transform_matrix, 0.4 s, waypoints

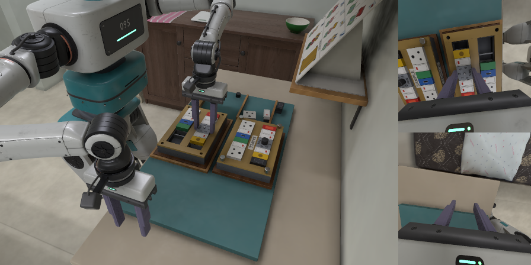R 407 -427 101, 1 0 -100, -100 -3 -1, 56. L 413 -17 79, 1 0 -100, -100 -3 -1, 44. Base. Camera 683 -689 658, -30 71 -64, 92 39 0
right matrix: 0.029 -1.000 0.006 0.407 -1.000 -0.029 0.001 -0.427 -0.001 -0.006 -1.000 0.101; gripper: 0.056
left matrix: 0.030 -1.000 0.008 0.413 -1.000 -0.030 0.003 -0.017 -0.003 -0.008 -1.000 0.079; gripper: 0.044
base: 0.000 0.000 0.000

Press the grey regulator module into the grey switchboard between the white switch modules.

right matrix: 0.029 -1.000 0.004 0.408 -1.000 -0.029 0.002 -0.427 -0.002 -0.004 -1.000 0.101
left matrix: 0.030 -1.000 -0.002 0.412 -1.000 -0.030 0.008 -0.018 -0.008 0.002 -1.000 0.079; gripper: 0.056
